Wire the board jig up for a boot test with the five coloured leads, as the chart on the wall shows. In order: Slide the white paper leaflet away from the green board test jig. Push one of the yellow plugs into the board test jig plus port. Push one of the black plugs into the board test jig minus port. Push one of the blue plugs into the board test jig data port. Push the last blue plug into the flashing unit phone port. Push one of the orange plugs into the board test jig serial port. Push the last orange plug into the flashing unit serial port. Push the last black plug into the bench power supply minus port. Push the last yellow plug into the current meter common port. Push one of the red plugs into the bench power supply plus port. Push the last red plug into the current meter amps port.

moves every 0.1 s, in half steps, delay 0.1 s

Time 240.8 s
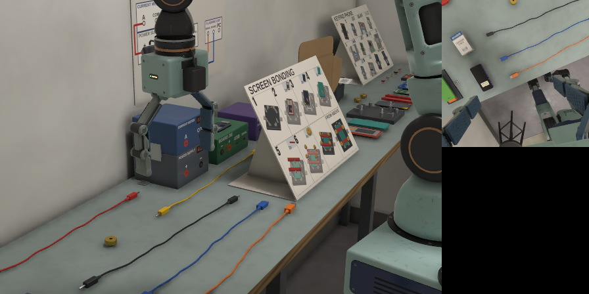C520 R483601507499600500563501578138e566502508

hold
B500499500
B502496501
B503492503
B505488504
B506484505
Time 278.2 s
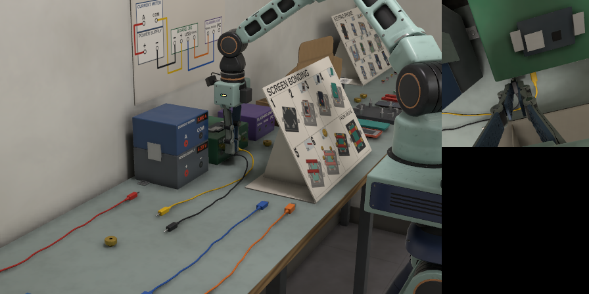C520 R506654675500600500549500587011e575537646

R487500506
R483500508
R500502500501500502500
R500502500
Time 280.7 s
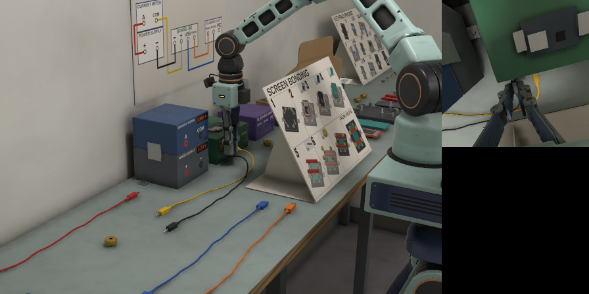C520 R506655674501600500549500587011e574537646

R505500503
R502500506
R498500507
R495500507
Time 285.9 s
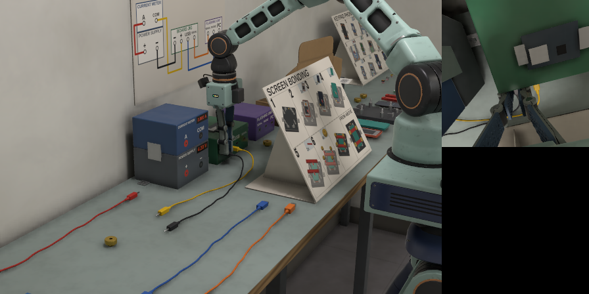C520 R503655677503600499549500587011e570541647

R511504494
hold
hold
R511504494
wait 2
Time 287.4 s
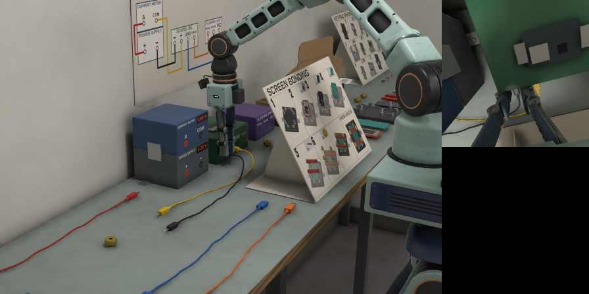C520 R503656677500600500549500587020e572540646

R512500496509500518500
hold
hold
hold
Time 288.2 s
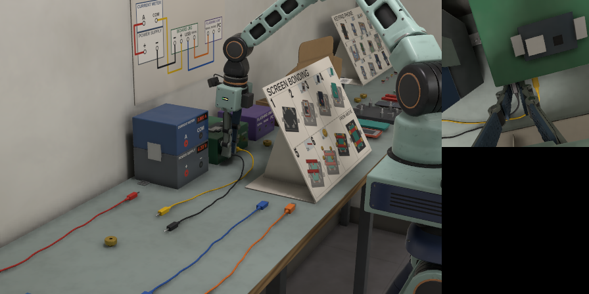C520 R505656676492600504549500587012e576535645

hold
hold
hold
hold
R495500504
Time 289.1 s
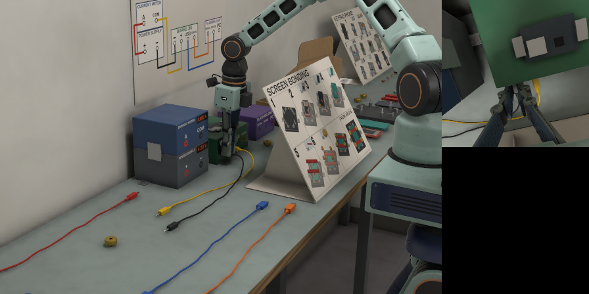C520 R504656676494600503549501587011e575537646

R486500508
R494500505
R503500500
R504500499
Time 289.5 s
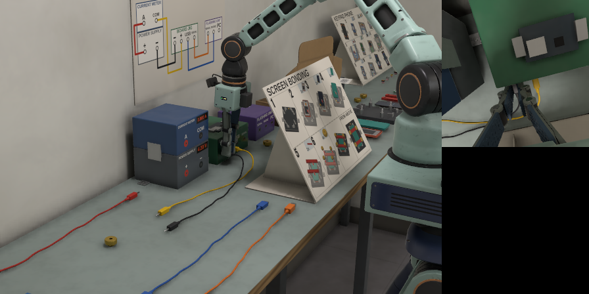C520 R504656676492600504549500587011e575535645

hold
hold
R502500499500500500514
hold
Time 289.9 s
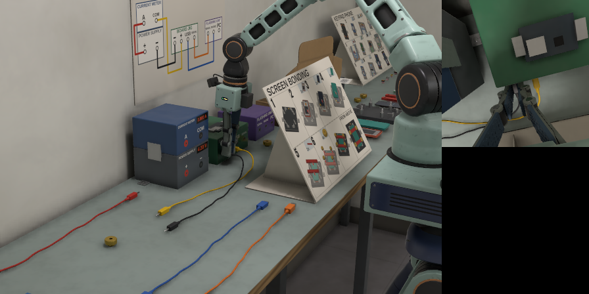C520 R505656676492600504549500587014e576535645

hold
R500500500
R502492499
R506478498
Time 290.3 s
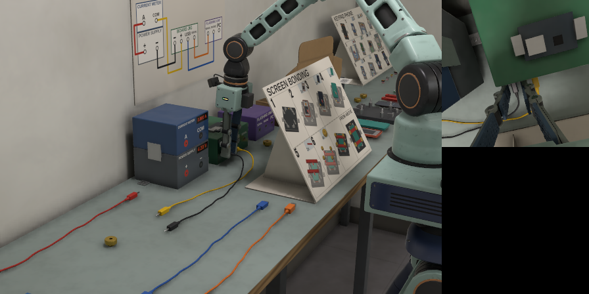C520 R505656676492600504549500587025e576535645

R508454494500502500500
R505426491500508500500e523462477
R495406491499518498500e518460471
R479400496499528498500e501466466
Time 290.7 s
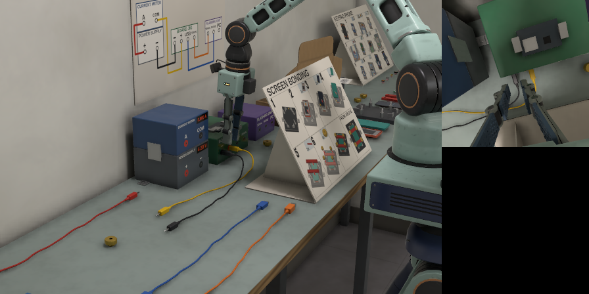C520 R506641674492600505555500584025e580527640

R468398495499534498500e490472462
R466400489499540498500e486474463
R474408470500546500500e488470456
R484424441500548500500
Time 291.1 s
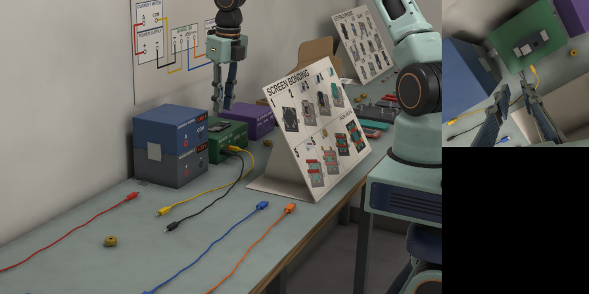C520 R499619671494600506577501564025e578520631

R498446417499548498500
R508466407499544498503
R514484418500536500500
R514494440500524500500
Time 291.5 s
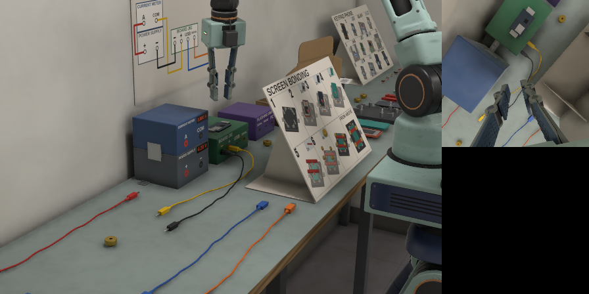C520 R500611653496600508594501535028e580511616

R511500459499516498500
R510502464497514500500
R514506450497518500500
R521510427499528498500
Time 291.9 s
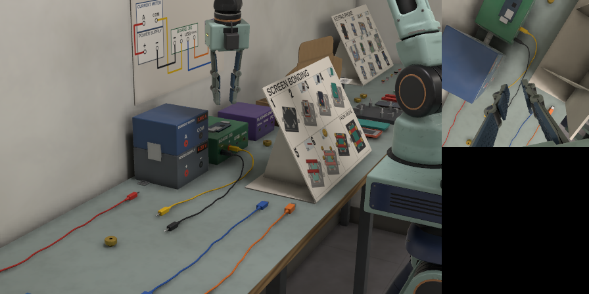C520 R503611643497600508597501522028e582508610

R527520412500536500500
R534530407500540500500
R540544412499542498500
R542560424497542500500
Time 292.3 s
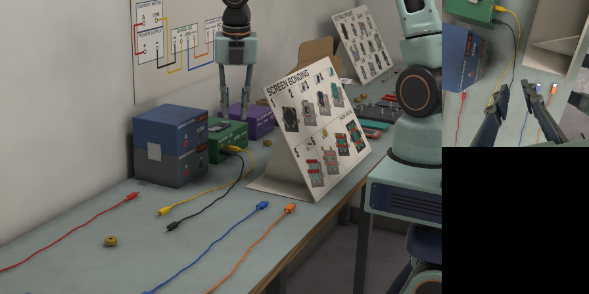C520 R510618623500600508600501493028e584504600

R542574437498540501500
R545582447500540500500
R542586457499538498500e474508513
R539588462497534500500
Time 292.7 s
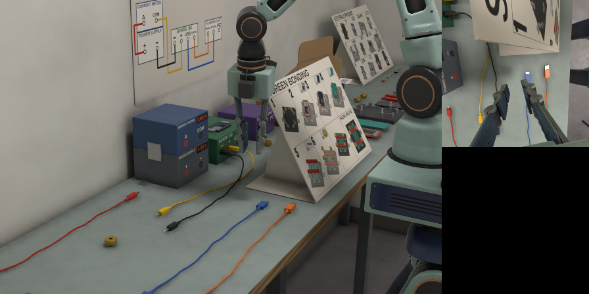C520 R519636611502600508593501463028e580504599

R531584471498526501500
R521580478500518500500
R511568489500510500500
R503550498
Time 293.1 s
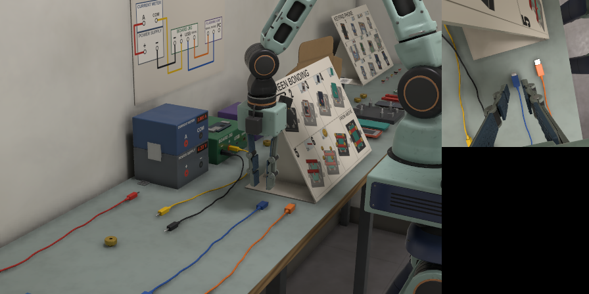C520 R524653606503600506586500450028e569509602

R500528500
R500510500
hold
hold
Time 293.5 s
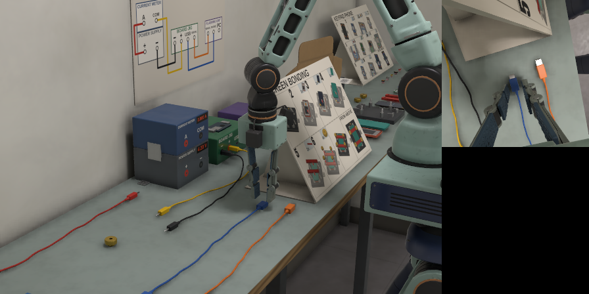C520 R524657606503600506586501450028e566511602

hold
hold
R497504500
R496508501
R497510500
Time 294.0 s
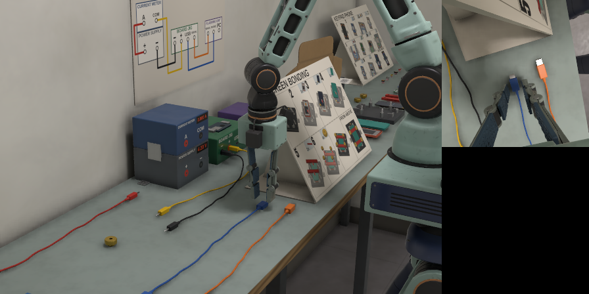C520 R524658606503600506586501450028e565512603

R497510500
R499510498500498500500
R499510498
R500510500
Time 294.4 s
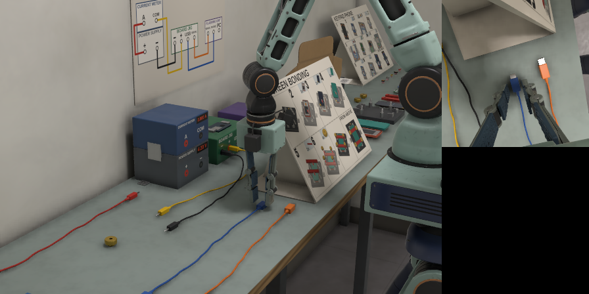C520 R523660605503600506587500451028e563513603

R500510500
R500510500
R500510500
R500512500
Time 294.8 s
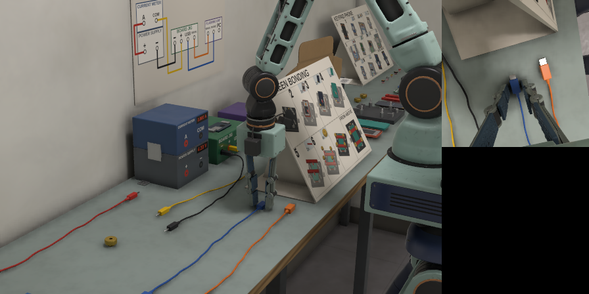C520 R523662606503600506587501450028e561514603

R500512500
R500500500
hold
hold
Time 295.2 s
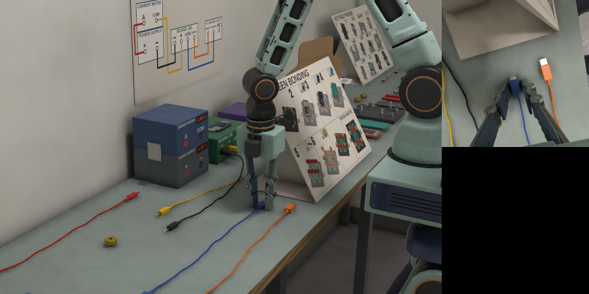C520 R523663606503600506587501450028e561514603

hold
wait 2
R500500500500500500472
hold
hold
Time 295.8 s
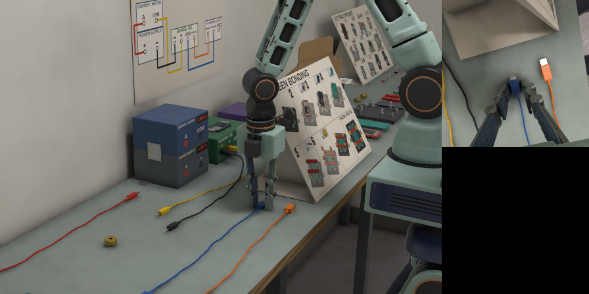C520 R523663606503600506587501451019e561514603

hold
hold
hold
hold
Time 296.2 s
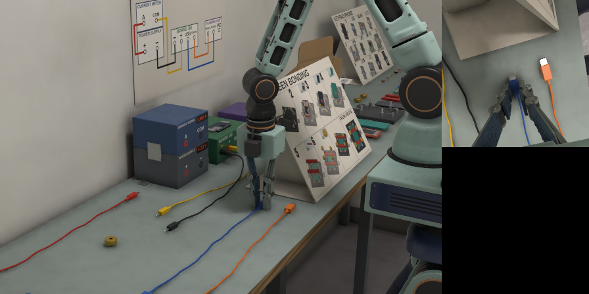C520 R523663606503600506587501451016e561514603

R500488500
R500474500
R490452510
R475434527
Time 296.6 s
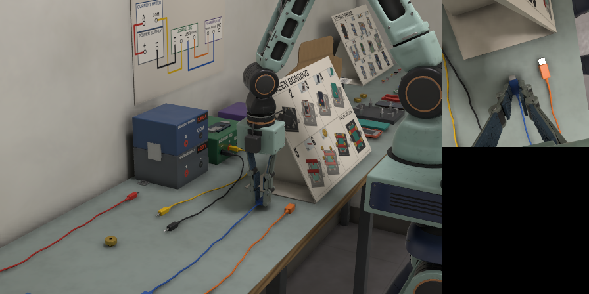C520 R522657606503600507587501451016e566511602

R455440546
R436456564
R430470576e486522544
R436474581500500500500
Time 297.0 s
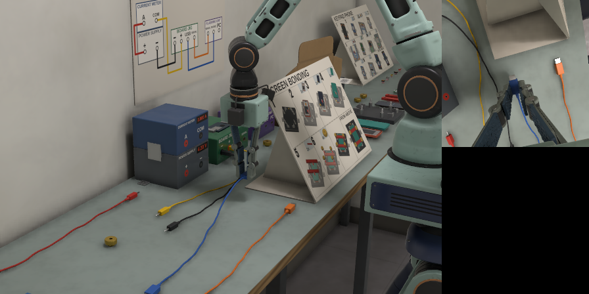C520 R510646619504600506587500451016e568512608

R451478590
R467482594
R485486588
R499492577
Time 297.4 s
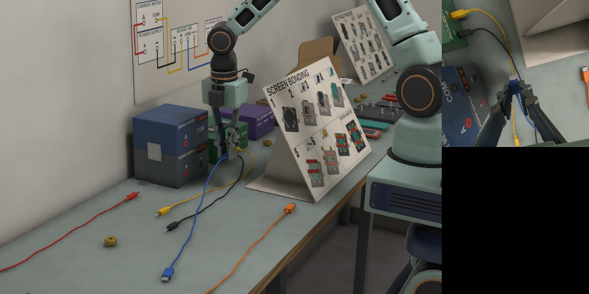C520 R503642639504600506587500451016e567517617

R505496555
R506498533500500500500
R508498537500496500500
R515498557500490500500
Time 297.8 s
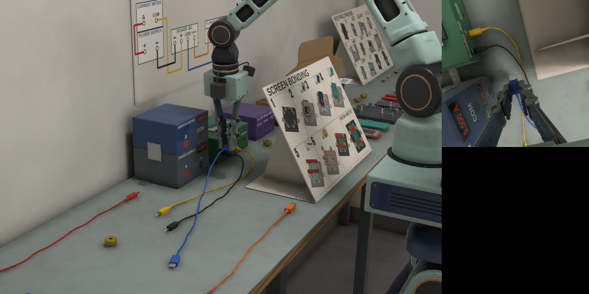C520 R504641650503600506587500452016e568518621

R519500576500476500500e521514540
R522502582501460502500e529516546
R523504574501450502500
R518502555501446502500
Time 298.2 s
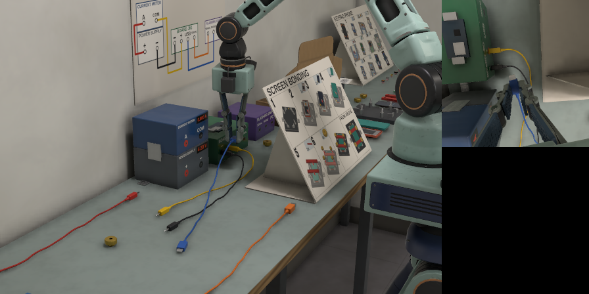C520 R509642666501600507597500477016e573522630

R515502542501446502500
R513504536502444499500
R513506533500444500500
R512506531500446500500
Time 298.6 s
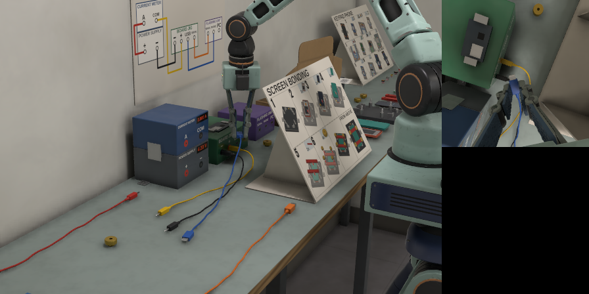C520 R512643675498600507598500519016e578524635

R513502533501446502500e532516531
R513504533501444502500
R513504533500446500500
R513504533500446500500
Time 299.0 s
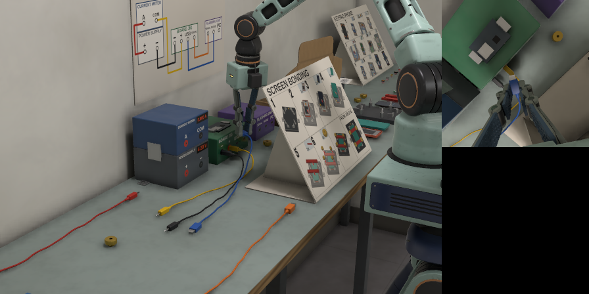C520 R515643682495600506582501558016e585528642

R513506533500446500500
R513512533500446500500
R512532531501458502500
R511556527501472502500
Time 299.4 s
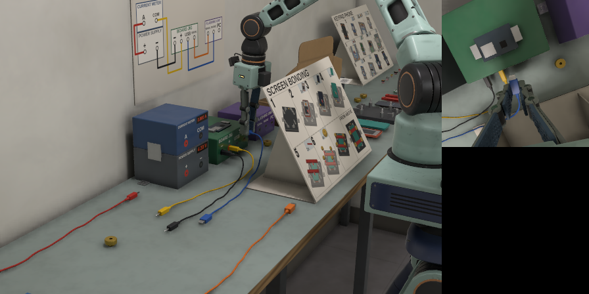C520 R518647689493600504554501584016e589534649

R507556522500486500500e502540532
R504542515
R502520506
R500506500
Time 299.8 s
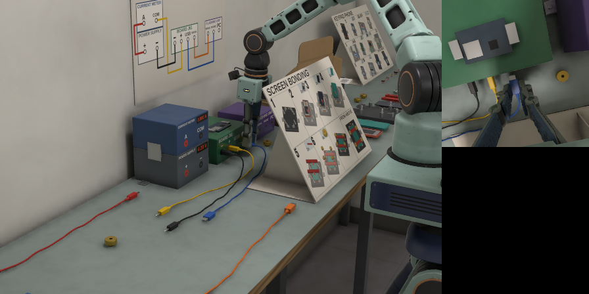C520 R519656693493600503549501587016e589540653

hold
R500500500
hold
R494500502
R487498506499500498500
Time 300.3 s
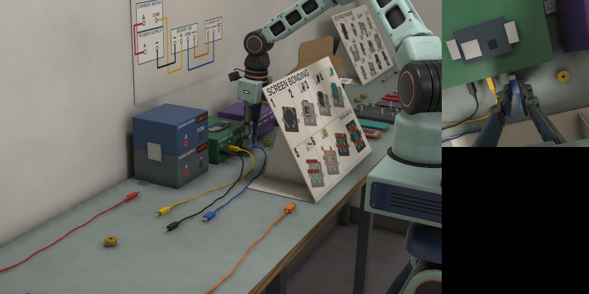C520 R519656693493600503549501587016e589540653

R485500507
R486500508
R486500508
R483500508
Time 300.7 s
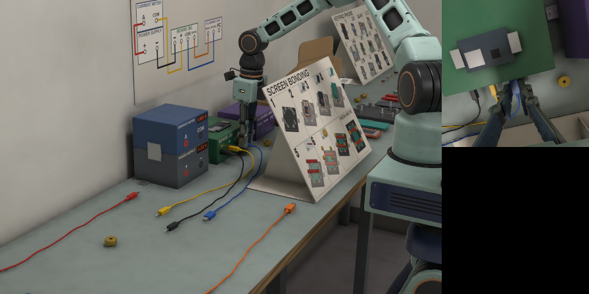C520 R516656694494600502549501587016e586543654

R479500512
R476500514
R476500514
R483500508
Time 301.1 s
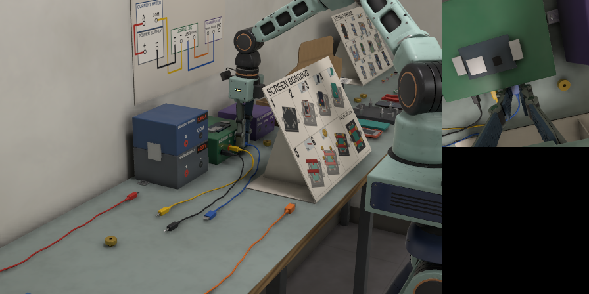C520 R515656695496600501549501587016e584545655

R491500505
R502500499
R503500498
R503500498
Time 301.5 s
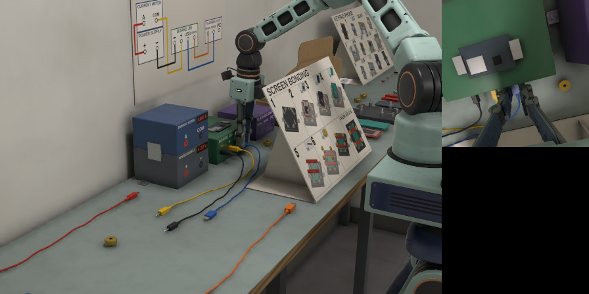C520 R515656695493600503549501587016e585543654

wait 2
R503500498499500498514
hold
R502500499
hold
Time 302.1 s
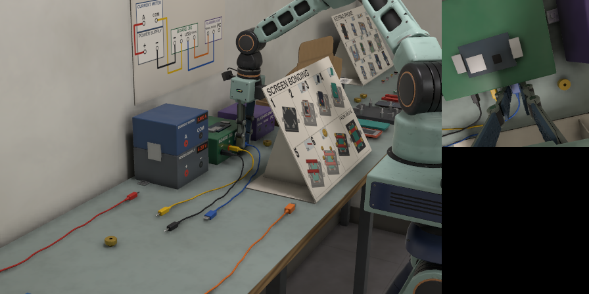C520 R515656695494600503549501587030e585543654

R500494500
R503482498
R508464491
R510442474
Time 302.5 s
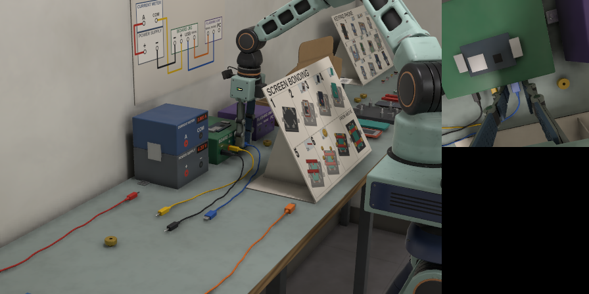C520 R515653694494600503549501587030e587540653

R506430452e522448467
R494438431e515448460
R484448416e504448456
R480456406e497450454
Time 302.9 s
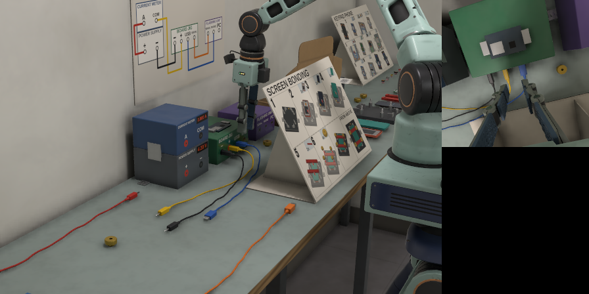C520 R515640682493600503549501587030e590528644

R481464405e494458454
R478470401e490462455
R479478402e488468459
R478486405e486474463
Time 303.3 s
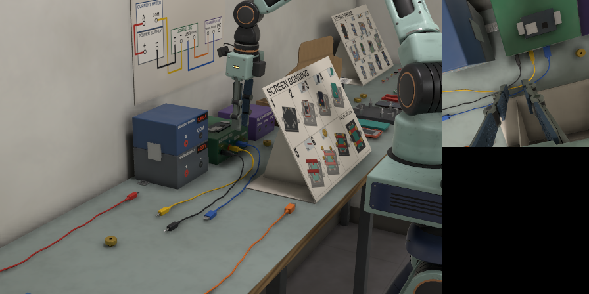C520 R511632661493600503549500587030e588519633

R482492415e485482468
R487496439e488488479
R489498457500500500500e492492486
R491500466
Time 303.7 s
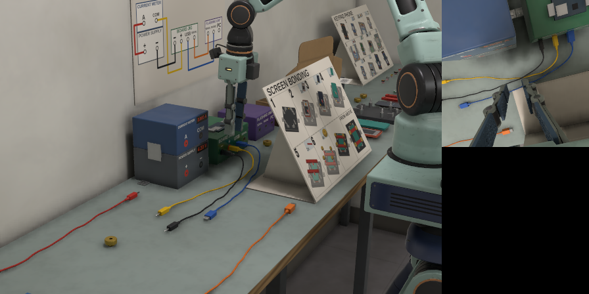C520 R507630645494600503549500587030e585515628

R491502456500496500500
R486504434500488500500
R482508415500478500500
R479512412500464500500
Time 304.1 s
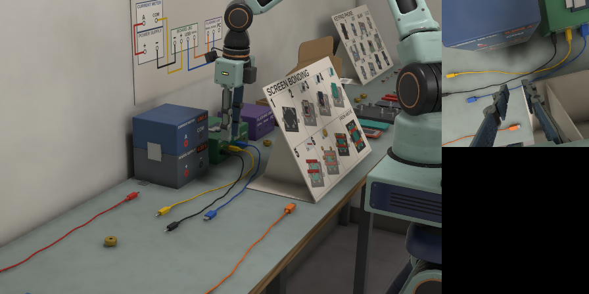C520 R504631632493600503544500590030e582514623

R481514421502452499500
R487516439502448499500e482512509
R492518451501446502500e488516517
R493518462501446502500e490516516
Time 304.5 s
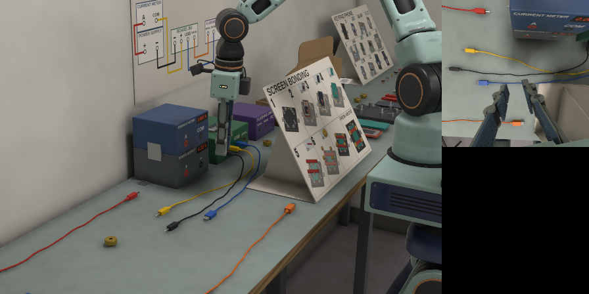C520 R500634616493600502509498600030e578516624

R492516463501446502500e488518517
R490516465501446502500
R492518468501446502500
R492518468501446502500
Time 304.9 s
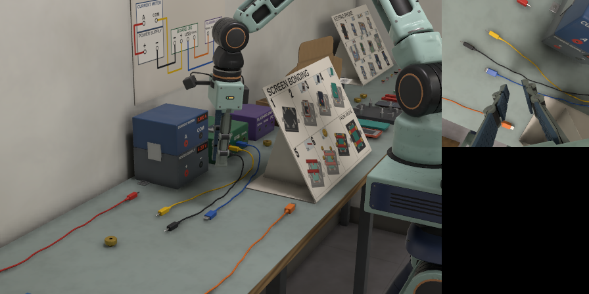C520 R498638608491600501468497595030e575520628

R493518465501446502497
R493516465502444503500
R492518468502446503500e483524521
R492520468500448503500
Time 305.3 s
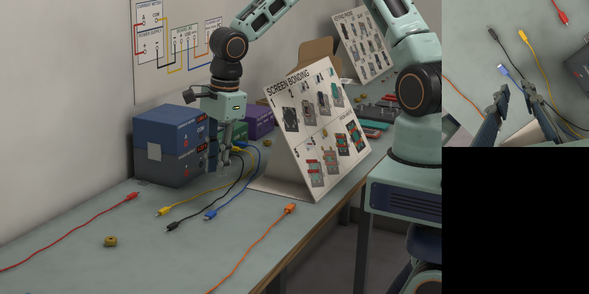C520 R497642601490599499432494573027e571524631

R492528471500452503500
R494548477501462502500
R496560482500476500500
R498552494500490500500
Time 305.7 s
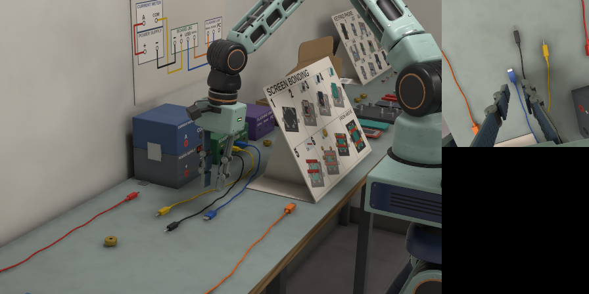C520 R495650595490599496412493547027e564532634

R500532500
hold
R500502500
hold
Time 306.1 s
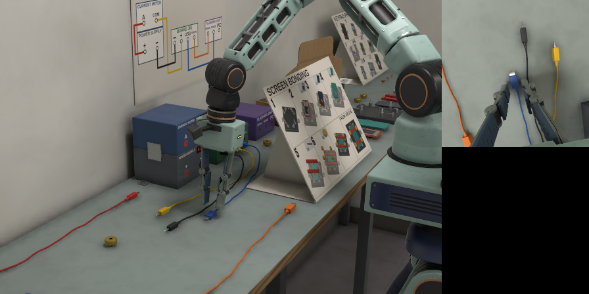C520 R495656594490599496411493545027e562533634

hold
R500502500
R499504498
R498508497
R498510497
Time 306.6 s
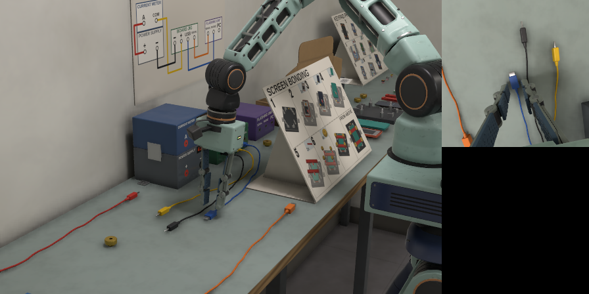C520 R495657594490599496411493545027e561534634

R499510498
R499510498e497510505
R499510498
R500510500
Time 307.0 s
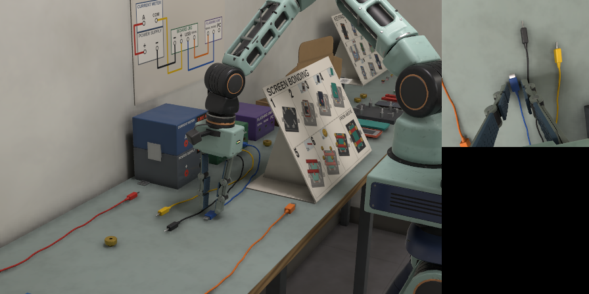C520 R495660594490599496411493545027e560536635

R500512500
R500512500
R500510500
R500510500
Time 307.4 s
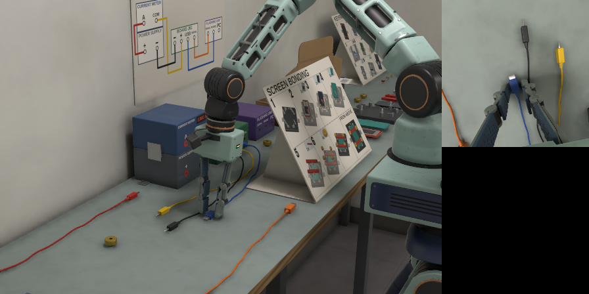C520 R495662594490599496411493545027e558537635

R500510500
R500500500
hold
hold
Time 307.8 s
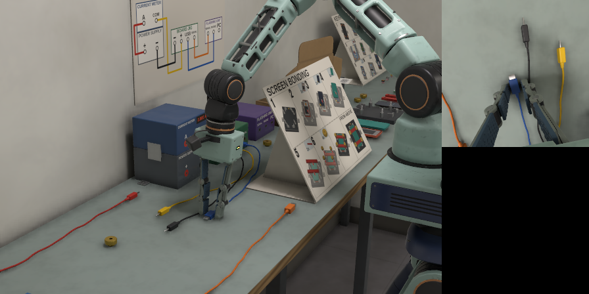C520 R495663594490599496411493545027e558537635

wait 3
R500500500500500500473
hold
R500500500498500501500
hold
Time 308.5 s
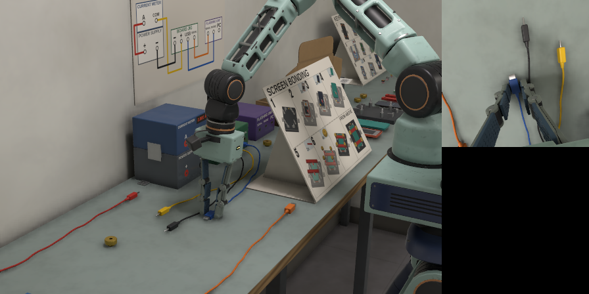C520 R495663594490599496411493545017e558537635

hold
hold
hold
R500490500
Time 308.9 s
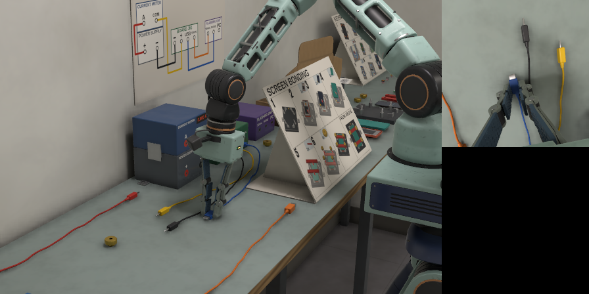C520 R495663594490599495411493545016e558537635

R500476500
R498454514
R497434535
R497436564
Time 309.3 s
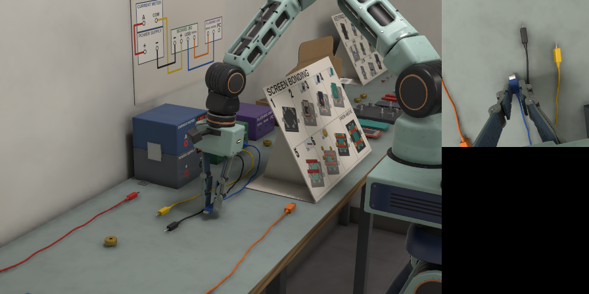C520 R495655596489599495411492545016e565532636

R497456586e550500534
R495468601e548512538
R499472605e546512535
R506476605502502499500e545510531
